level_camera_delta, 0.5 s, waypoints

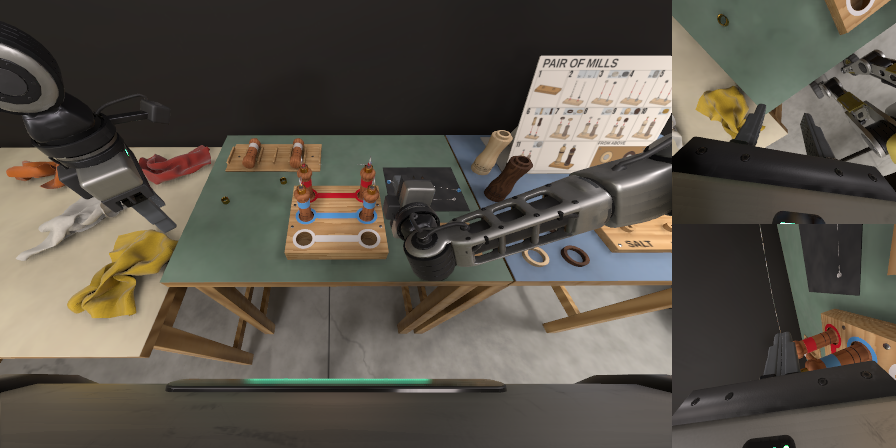R 135 344 352, 0 26 97, -3 97 -26, 0. L -289 291 227, 0 100 1, 64 0 -77, 50. Base. Head 0 55. Camera 488, 0 82 57, 100 0 0

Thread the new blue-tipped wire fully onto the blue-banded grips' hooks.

R473501504513497499500 L500500500 B500500500
